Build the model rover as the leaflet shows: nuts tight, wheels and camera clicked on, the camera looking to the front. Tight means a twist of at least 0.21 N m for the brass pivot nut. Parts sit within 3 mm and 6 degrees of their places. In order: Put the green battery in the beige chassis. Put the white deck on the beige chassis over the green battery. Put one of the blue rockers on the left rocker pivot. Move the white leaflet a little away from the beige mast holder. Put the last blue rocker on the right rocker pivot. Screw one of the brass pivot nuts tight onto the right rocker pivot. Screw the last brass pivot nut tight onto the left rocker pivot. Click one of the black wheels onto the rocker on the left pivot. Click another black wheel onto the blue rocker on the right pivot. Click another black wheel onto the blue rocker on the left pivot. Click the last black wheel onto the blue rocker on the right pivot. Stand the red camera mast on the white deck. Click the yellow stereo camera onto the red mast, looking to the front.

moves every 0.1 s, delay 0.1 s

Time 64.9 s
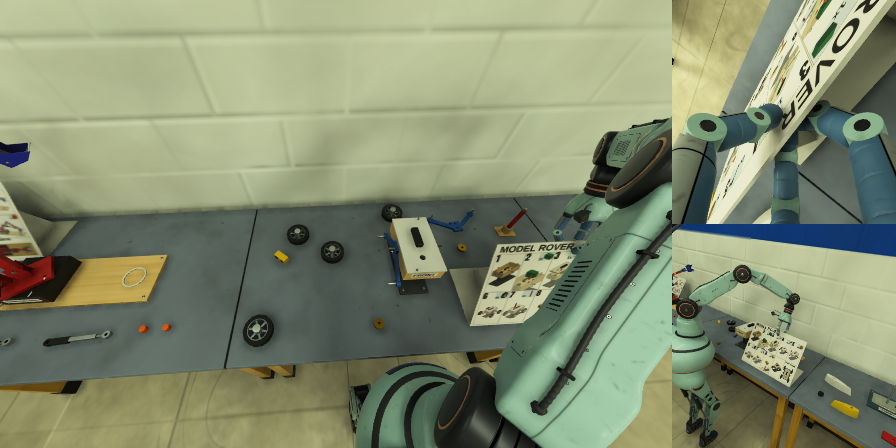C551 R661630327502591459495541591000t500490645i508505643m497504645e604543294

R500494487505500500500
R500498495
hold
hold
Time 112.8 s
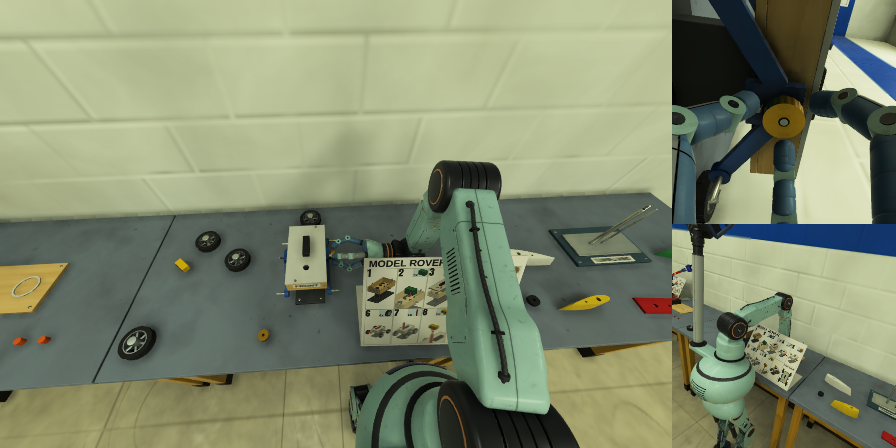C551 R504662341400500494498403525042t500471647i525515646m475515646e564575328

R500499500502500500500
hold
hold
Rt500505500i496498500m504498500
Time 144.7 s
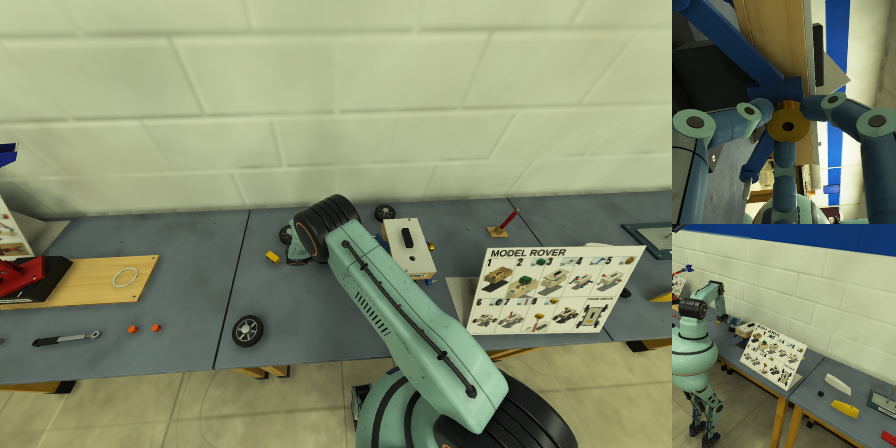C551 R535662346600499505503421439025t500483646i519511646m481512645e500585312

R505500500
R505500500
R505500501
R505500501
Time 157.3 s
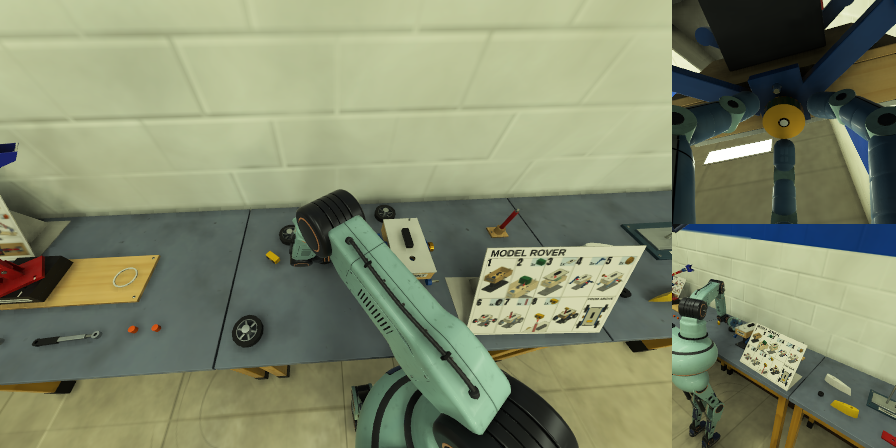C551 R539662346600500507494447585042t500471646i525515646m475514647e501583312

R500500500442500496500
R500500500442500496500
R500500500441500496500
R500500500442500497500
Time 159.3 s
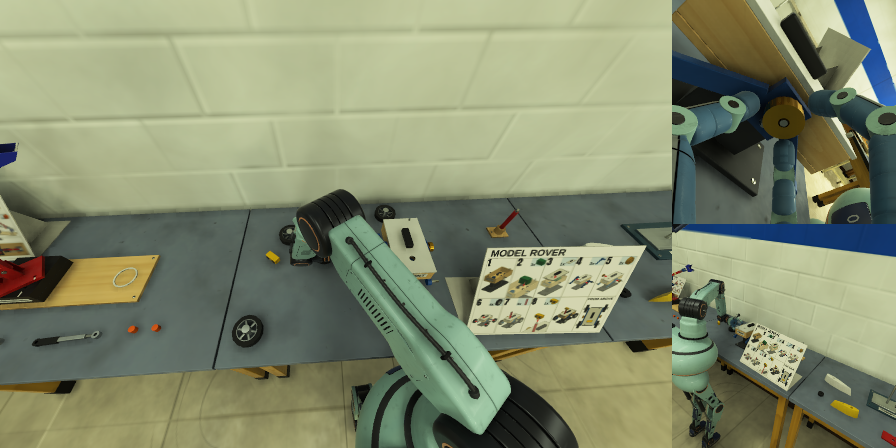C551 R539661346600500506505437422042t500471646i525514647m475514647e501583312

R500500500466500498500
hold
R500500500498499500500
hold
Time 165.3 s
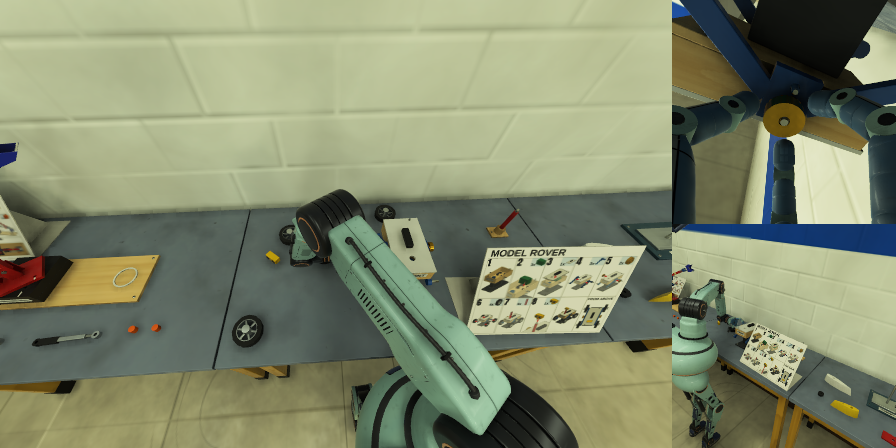C551 R539662346600500507493511599041t500471647i525514647m475514647e501582312

R500500500445500496500
R500500500445500496500
R500500500445500496500
R500500500446500496500
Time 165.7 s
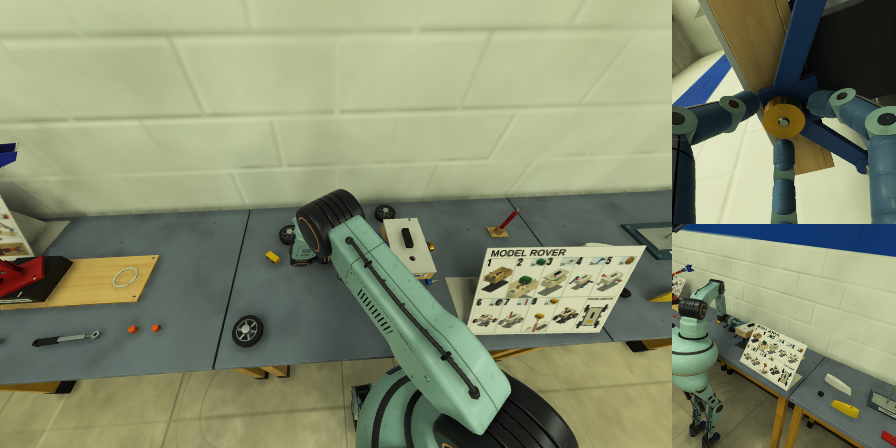C551 R539661346600501507496580560041t500471647i525514647m475514647e501582312

R500500500446500496500
R500500500446500497500
R500500500446500497500
R500500500446499496500
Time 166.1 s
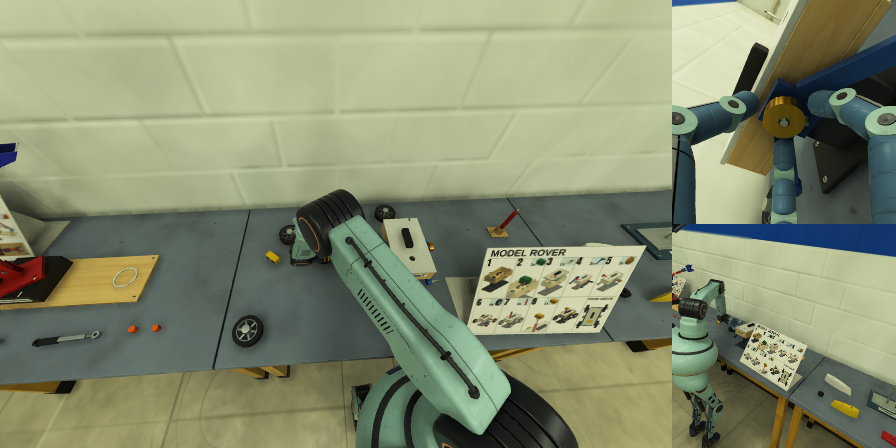C551 R539661346600501506500599483041t500471647i525514647m475514647e501582312

R500500500445499496500
R500500500445500497500
R500500500446500497500
R500500500446499496500
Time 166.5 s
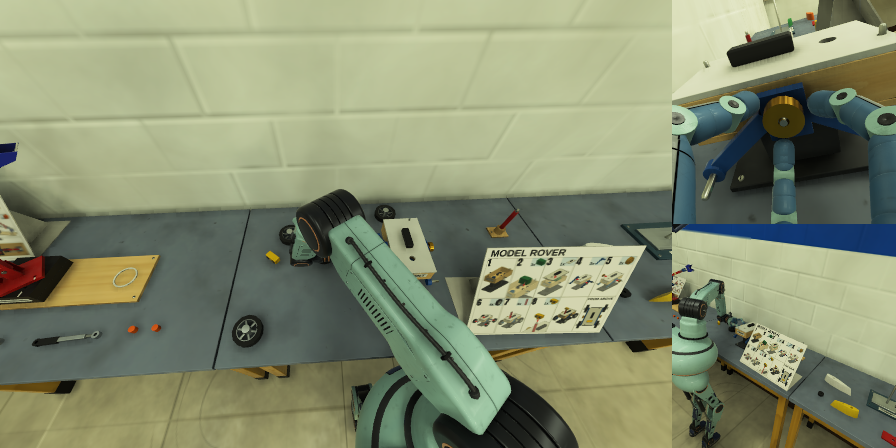C551 R539661346600501506505554416041t500471647i525514647m475514647e501582312

R500500500445499496500
R500500500448500497500
R500500500468500498500
hold
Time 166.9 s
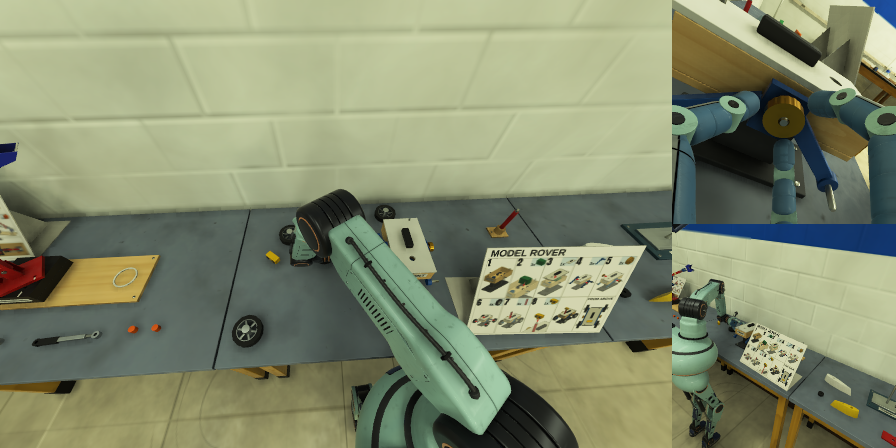C551 R539662346600501507507487401041t500471647i525514647m475514647e501582312

hold
hold
R500500500500500500500t500505500i495497500m506497499
hold
Rt500505500i495497500
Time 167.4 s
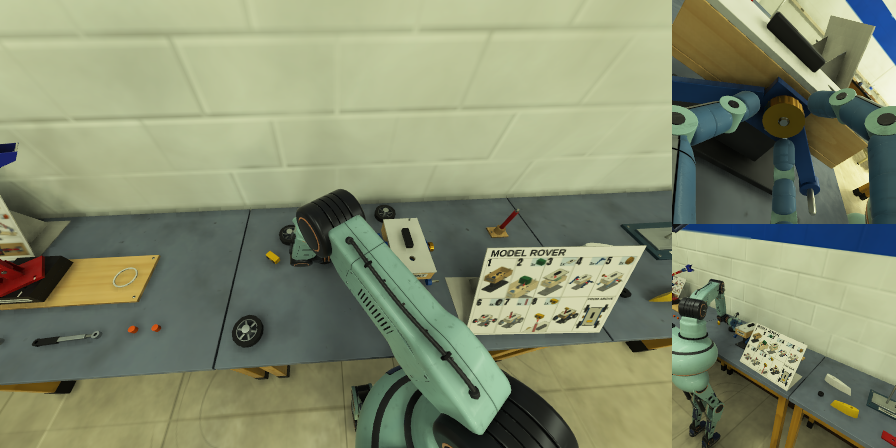C551 R539662346600500507507477403036t500474647i523513647m477513647e501582312

Rt500505500i495497500m504497500
Rt500505500i495497500m504497500
Rt500501500i498499499m501499500
Rt500506497i491495495m508495496
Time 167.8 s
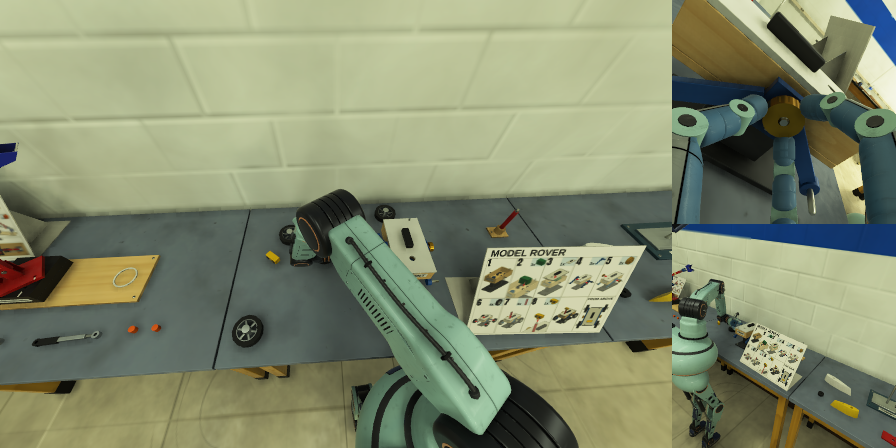C551 R539662346600500507507477403028t500478647i519511648m481511647e501582312

Rt500512494i484491491m516491491
Rt500516492i479488488m520489488
hold
hold
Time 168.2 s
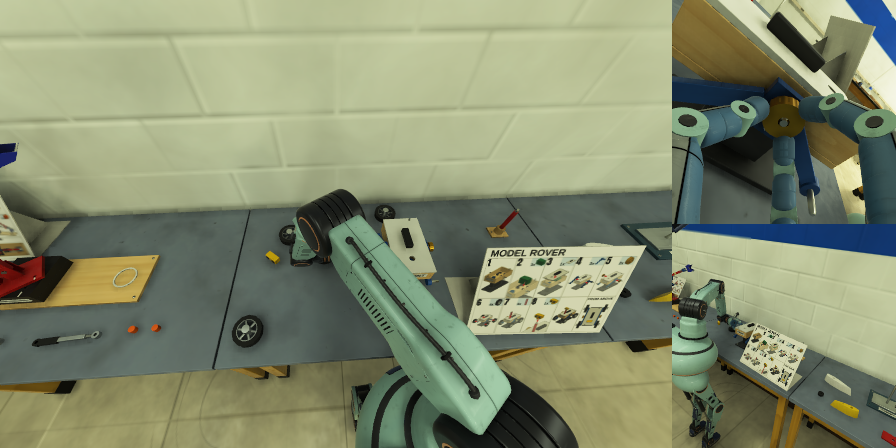C551 R539662346600500507507478403025t500479646i518510646m482510646e501582312

Ri481488489
R499500500511500501500
R499500500531500502500
R499500500545500503500
R499500500550500503500
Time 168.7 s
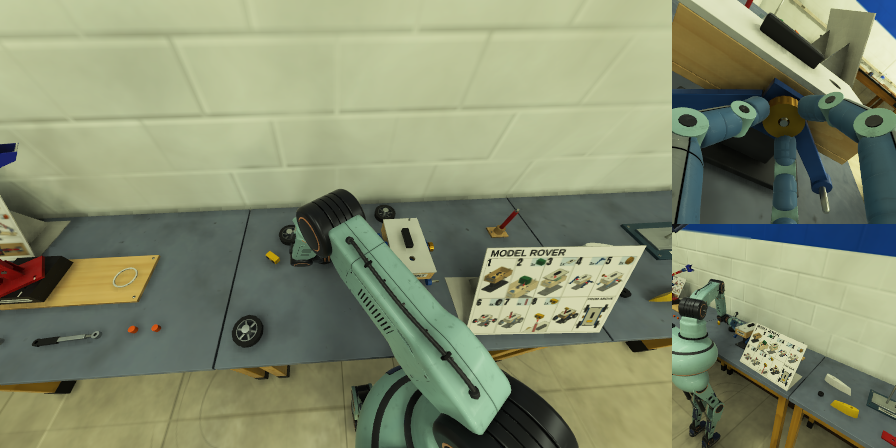C551 R539662346600500507507507401025t500479646i518509646m483511646e501582312

R499500500551501503500
R499500500551501504500i479490489m518488490
R499500500550500504500
R499500500550500503500
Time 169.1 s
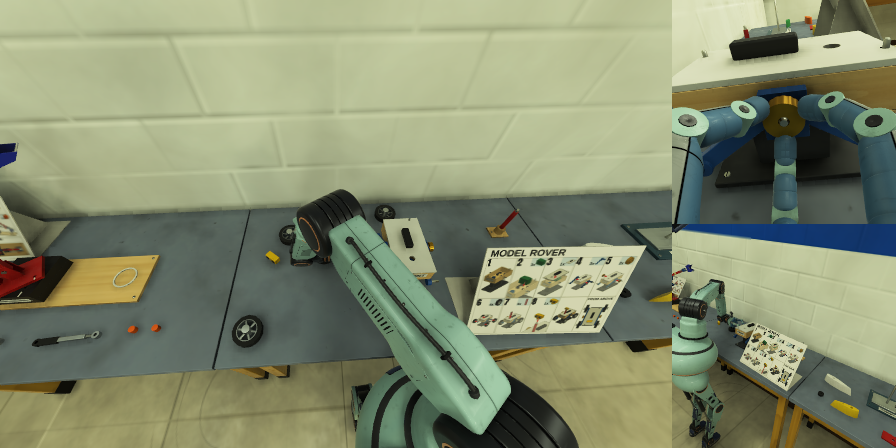C551 R539662346600501506504568426025t500479646i518509646m483511646e501582312

R499500500551500503500
R499500500550500503500
R499500500550500504500
R499500500550501504500
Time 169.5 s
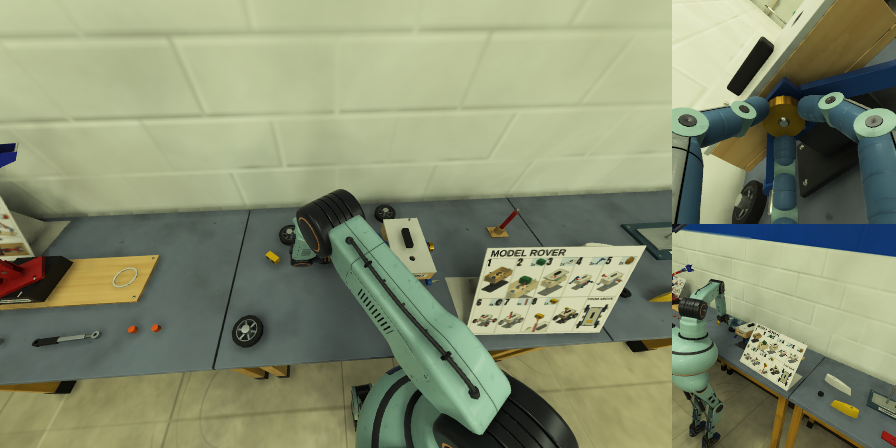C551 R539662346600500507500600493025t500479646i518510646m483511646e501583312

R499500500540501503500
R499500500520500501500
hold
hold
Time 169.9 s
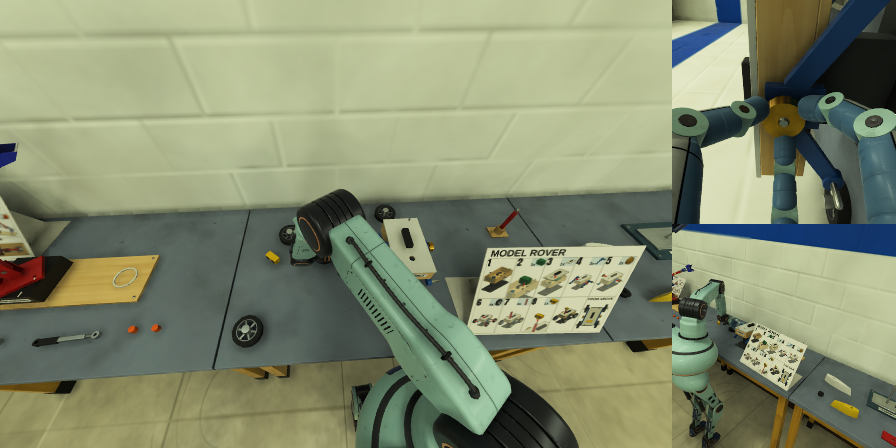C551 R539662346600500507496589546025t500479646i518510646m483511646e501582312

R499500500515500501500
R499500500531500502500
R499500500536500503500i479491489m517487489
R499500500537500503500
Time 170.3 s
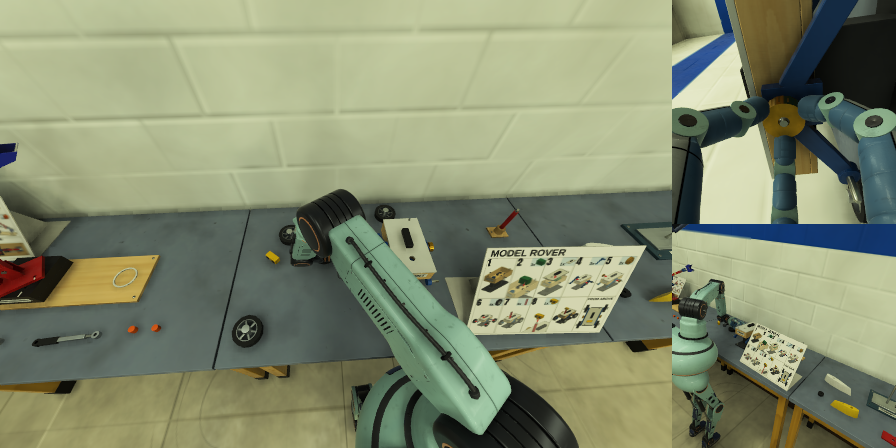C551 R539662346600500507495571570025t500479646i518509646m483511646e501582312

R499500500538500502500
R499500500535501502500
R499500500522500502500
hold
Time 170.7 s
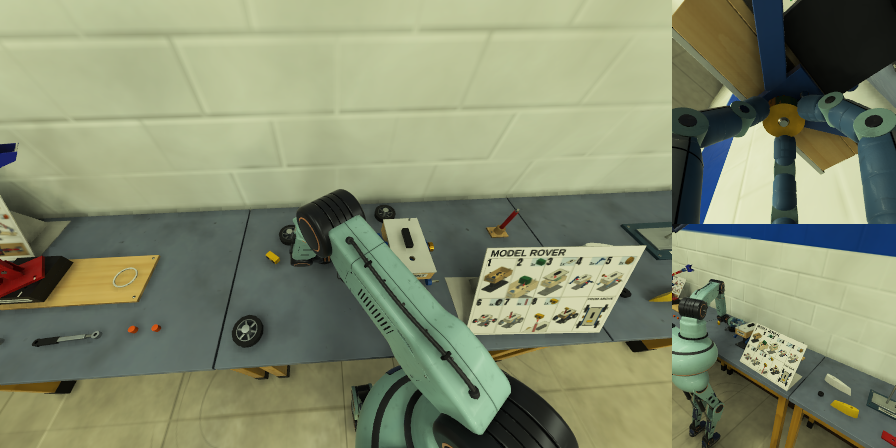C551 R539662346600501506494528596025t500479646i518509646m483511646e501582312

hold
hold
R499500500513500500500i478493489m516486489
R499500500526500501500
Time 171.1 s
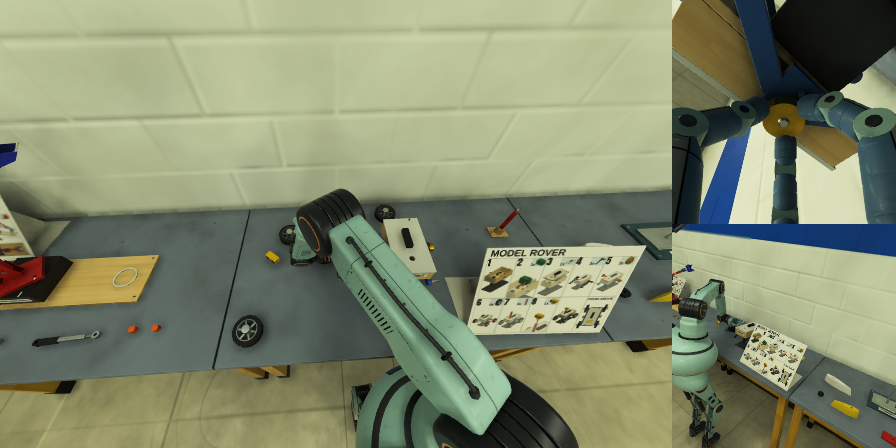C551 R539662346600501507493524597025t500479646i519509646m483511646e501582312

R499500500530500502500
R499500500530500502500
R499500500531500502500i477495489m515483490
R499500500529500502500
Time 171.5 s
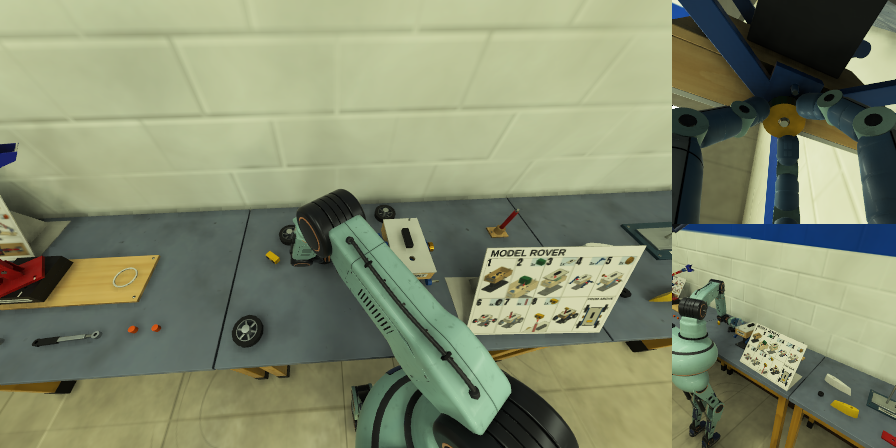C551 R539661346600500507493479597025t500479646i520507646m485514645e501582312

R499500500519500502500i475498489m513481490
Rm513479489
Ri476501489m512478489
hold
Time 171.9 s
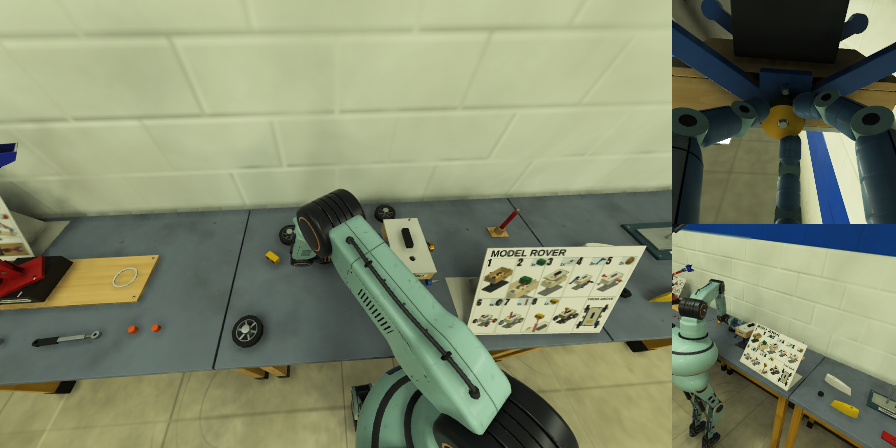C551 R539662346600501507494458590025t500479646i519506646m485515646e501582312

R499499499503500500500i475502489m512476488
R499499499515500501500
R499499499528500501500i475503489m511475488
R499499499535501502500
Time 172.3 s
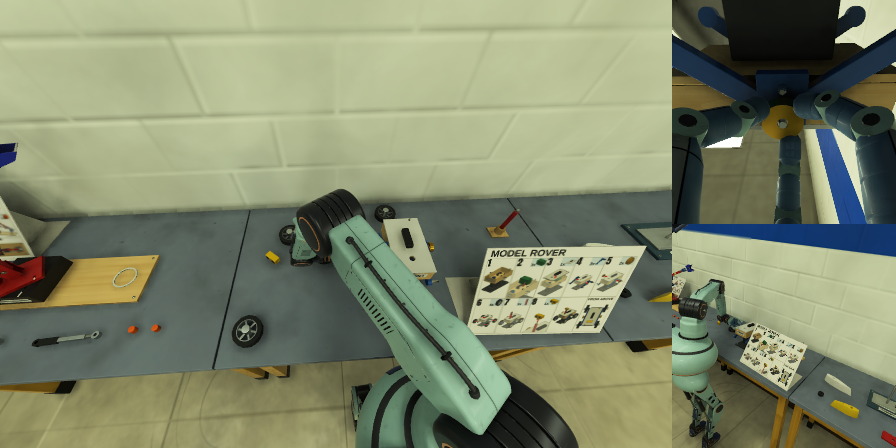C551 R539662346600500507495440580025t500479646i517509646m485515646e501582312

R499500499534501502500
R500500498522500501500i481494490
Ri491486494m513482489
Ri495480494m517500494
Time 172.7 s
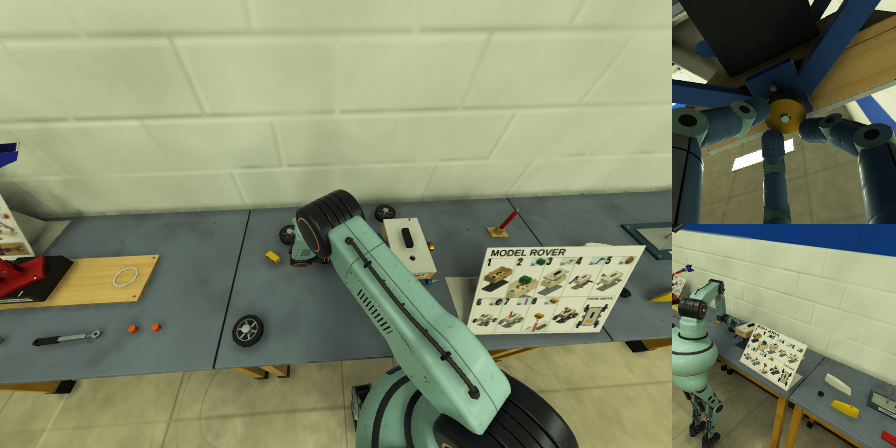C551 R538661346600500507496418557022t500480645i505519642m483499642e501582312

hold
R502502502503500501500
R502502502517500502500
R503502502531500503500
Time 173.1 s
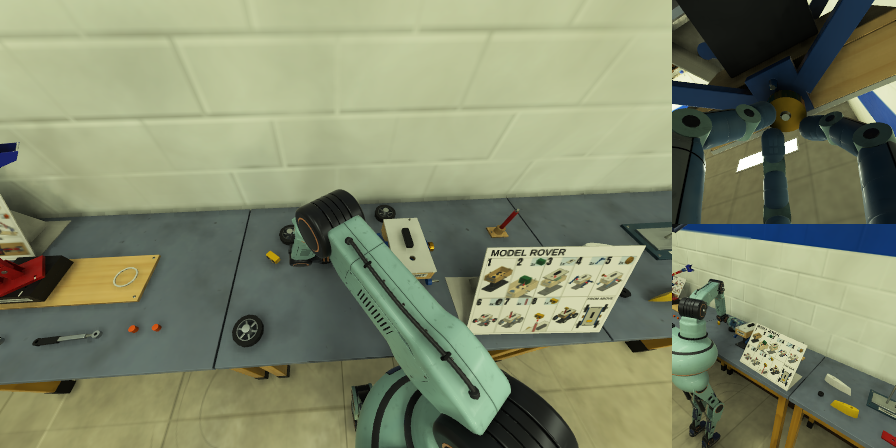C551 R538661346600500506497412547018t500484643i507519644m484501643e501582312

R503502503537500503500
R504502503536500503500
R504502503523499502500
Ri486483490m514494492
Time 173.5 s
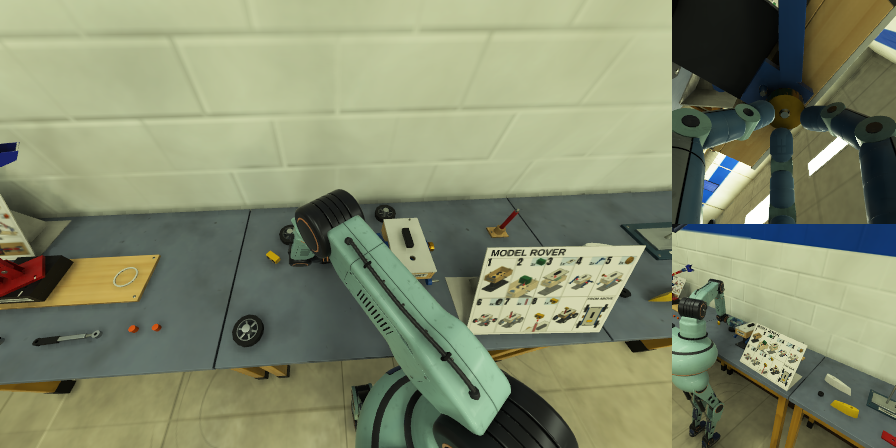C551 R538661346600501507500400503018t500483644i513515645m487506644e501582312

R505502503502500500500
hold
Rt500510496i486485490
Rt500505498i491488494m508497495
R505501503496500500500t500495501i502495499m497503500
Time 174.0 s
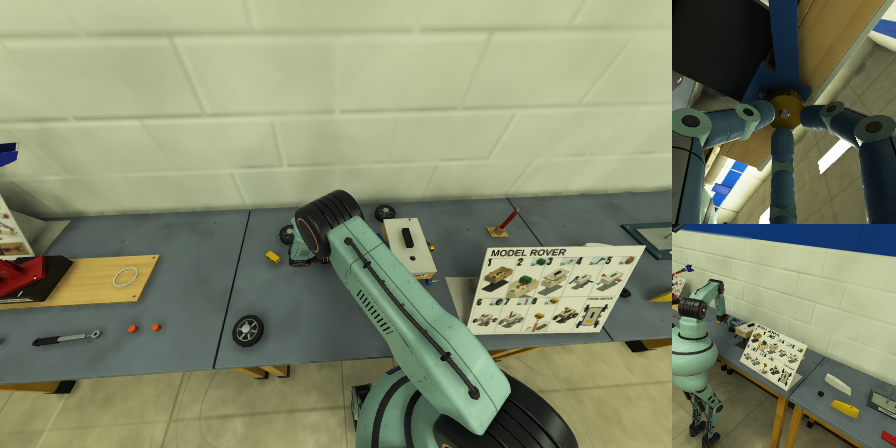C551 R538661346600500506500400501018t500484644i513515645m487506644e501582312

R505501503478500499500t500488502i511499501m489507502
R505502503459500498500t500487503i513500502m488509503
R504502501450500497500t500486504i514503503m488509503
R501500500448499496500t500495501i508501501m495504501
